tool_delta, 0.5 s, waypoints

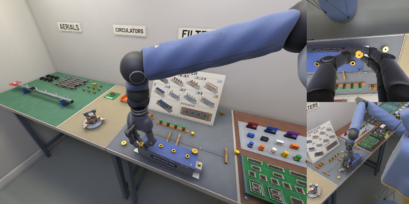R -53 492 389, 0 100 0, -86 0 52, 12, tips 0 -18 176, 15 16 177, -15 18 178. Camera 577, 0 57 82, 100 0 0

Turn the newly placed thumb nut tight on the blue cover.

R500501500500500562501t500499500i500502500m500501500
